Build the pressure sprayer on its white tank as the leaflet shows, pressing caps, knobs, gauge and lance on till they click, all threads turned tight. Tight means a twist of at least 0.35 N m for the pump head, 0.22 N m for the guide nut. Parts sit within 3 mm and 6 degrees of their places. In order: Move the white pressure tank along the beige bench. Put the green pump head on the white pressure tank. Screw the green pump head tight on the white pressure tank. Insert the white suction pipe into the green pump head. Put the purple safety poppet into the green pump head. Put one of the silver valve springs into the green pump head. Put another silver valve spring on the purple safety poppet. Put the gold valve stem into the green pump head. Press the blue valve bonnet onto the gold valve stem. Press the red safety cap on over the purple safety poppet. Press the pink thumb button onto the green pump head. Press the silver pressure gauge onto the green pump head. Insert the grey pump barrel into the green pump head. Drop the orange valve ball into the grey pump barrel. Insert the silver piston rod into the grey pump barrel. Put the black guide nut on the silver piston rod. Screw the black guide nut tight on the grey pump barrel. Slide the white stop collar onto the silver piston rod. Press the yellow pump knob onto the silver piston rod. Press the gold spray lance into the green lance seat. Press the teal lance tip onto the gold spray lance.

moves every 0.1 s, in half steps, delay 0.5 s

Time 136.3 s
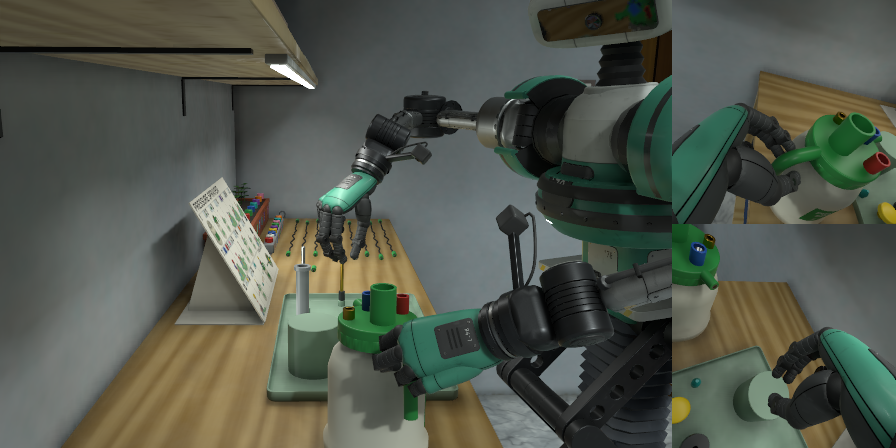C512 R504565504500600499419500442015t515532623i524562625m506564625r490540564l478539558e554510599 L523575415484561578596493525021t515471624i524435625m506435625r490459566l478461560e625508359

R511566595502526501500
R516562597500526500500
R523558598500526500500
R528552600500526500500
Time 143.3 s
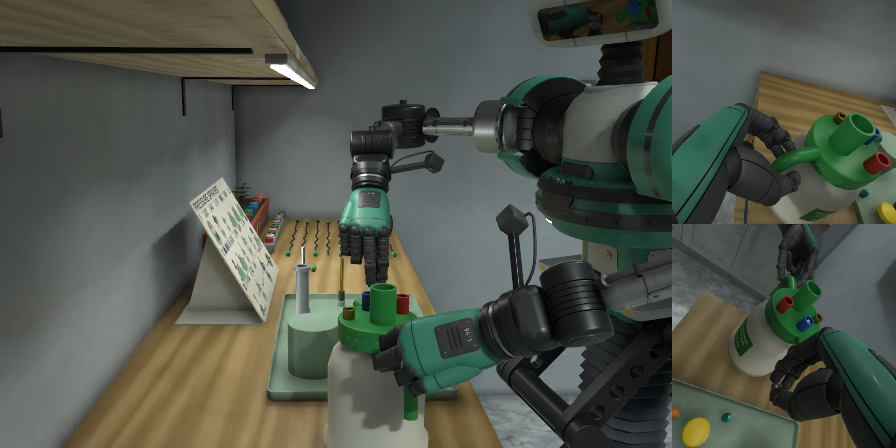C512 R518565472500600500492500400003t515537625i524556625m507555625r490541560l479540555e536513579 L523575415484561578596493525021t515471624i524435625m506435625r490459566l478461560e625508359

R501512477498490499500
R499510493
R499506502
hold
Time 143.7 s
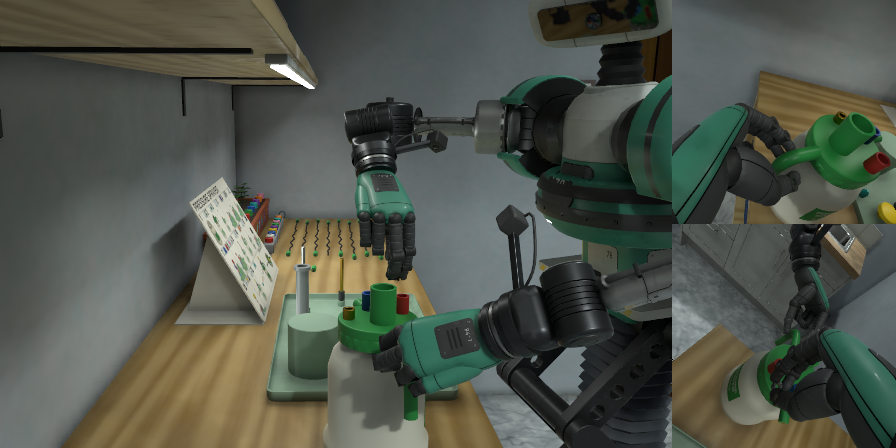C512 R522556451501600501520500402003t515537625i524556625m507555625r490541560l479540555e527512558 L523575415484561578596493525021t515471624i524435625m506435625r490459566l478461560e625508359

hold
hold
hold
hold
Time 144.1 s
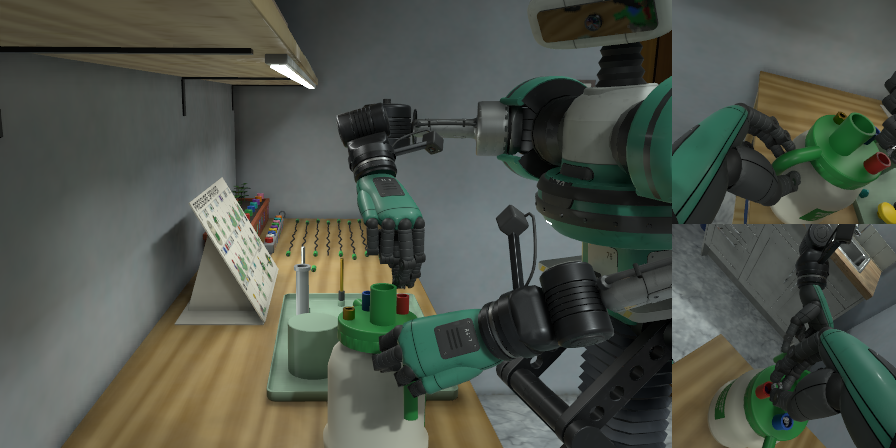C512 R523557444501600500530500405003t515538625i524556625m507555625r490541560l479540555e525513550 L523575415484561578596493525021t515471624i524435625m506435625r490459566l478461560e625508359

R502500501
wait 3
R502502501
R503506499
R503508499
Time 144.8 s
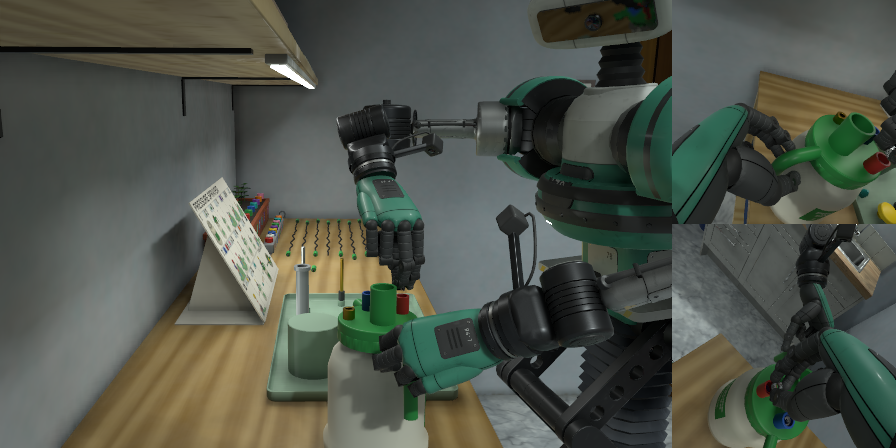C512 R523557444501600500530500405003t515538625i524556625m507555625r490541560l479540555e525513550 L523575415484561578596493525021t515471624i524435625m506435625r490459566l478461560e625508359

R501506498
R500506500
R500506500
hold
R500502500
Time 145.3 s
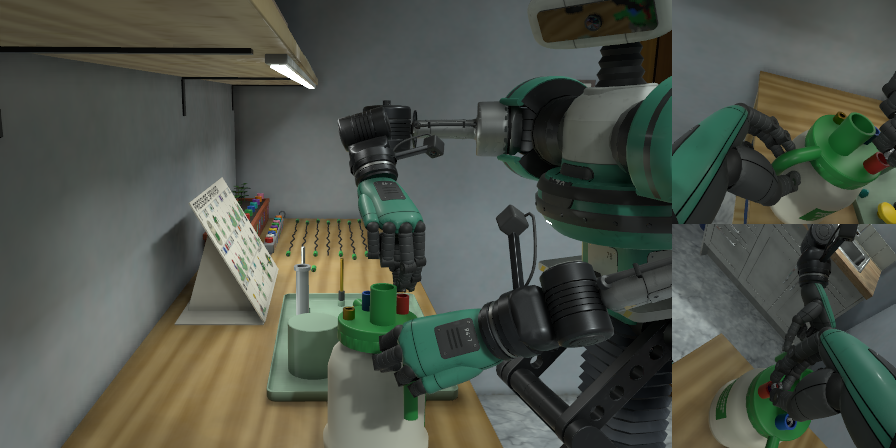C512 R523558444501600500530500405003t515538625i524556625m507555625r490541560l479540555e525514550 L523575415484561578596493525021t515471624i524435625m506435625r490459566l478461560e625508359

hold
hold
Rt499506499i500497500
Rt500503499i500499500m500499500
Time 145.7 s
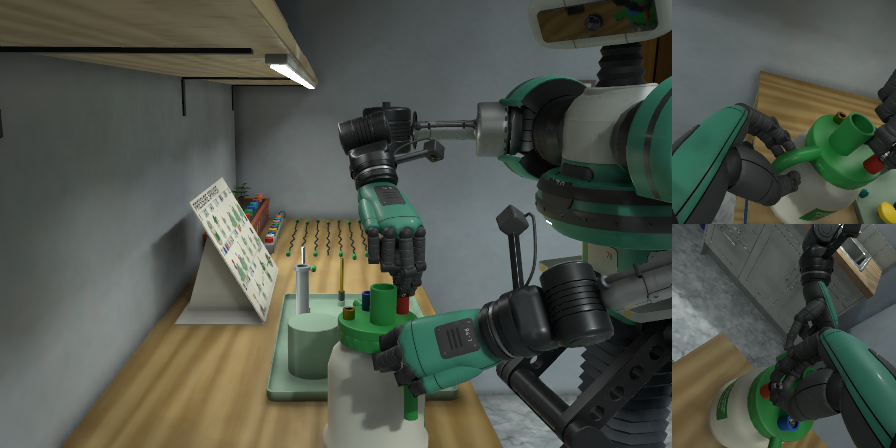C512 R523560444501600500530500405003t515538625i524556625m507555625r490541560l479540555e525514550 L523575415484561578596493525021t515471624i524435625m506435625r490459566l478461560e625508359

Rt501500500i500500499m500499500
Rt500499500i500501500m500501500
Rt500498500i500502500m500502500
Rt500498500i500503500m500503500
Rt500497500i500503500m500504500
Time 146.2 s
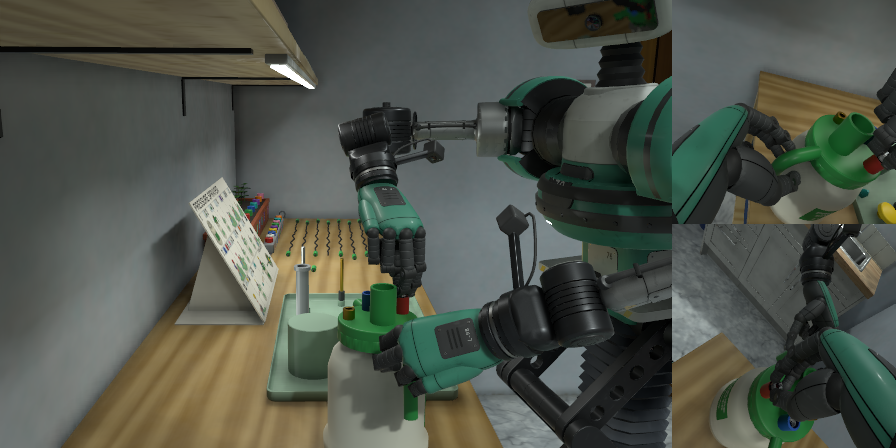C512 R523560444501600500530500405003t515537625i524556626m506555625r490541560l479540555e525514550 L523575415484561578596493525021t515471624i524435625m506435625r490459566l478461560e625508359

Rt500496500i500504500m500507500r500500502l500500502
Rm500505500r500499503l500499503
Rm500502500r500499504
Rr500500502l501499502
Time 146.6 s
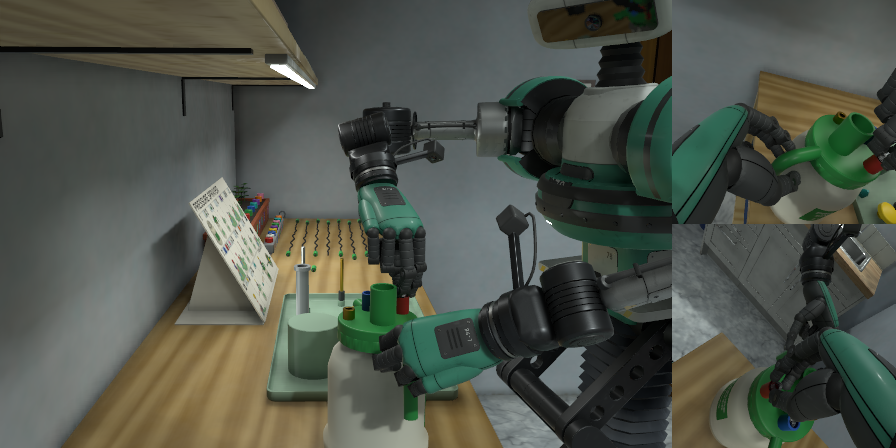C512 R523560444501600500530500405007t515535625i524558626m506556625r490541560l479540555e525514550 L523575415484561578596493525021t515471624i524435625m506435625r490459566l478461560e625508359

R500496500r500500502
R500492500l500500502
R500488500l500500501
R502484501r500500501
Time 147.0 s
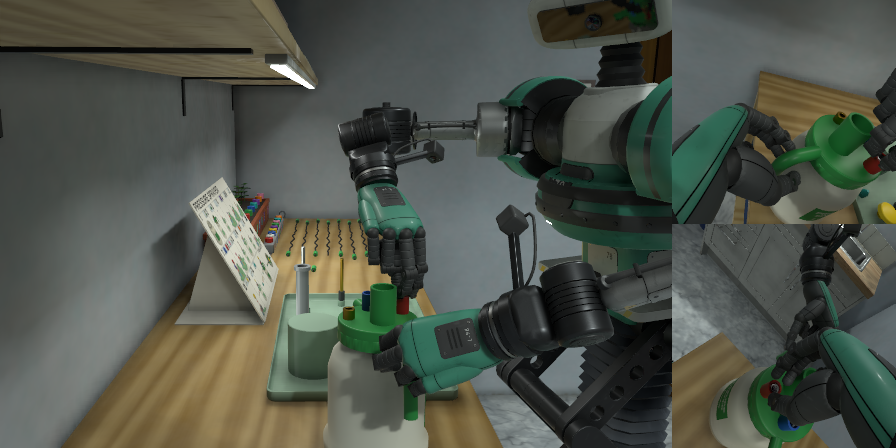C512 R523560444501600500530500405015t515532625i524562625m506562625r490541562l478540557e525514550 L523575415484561578596493525021t515471624i524435625m506435625r490459566l478461560e625508359

R502478501
R500470500
R500472500
R500484500
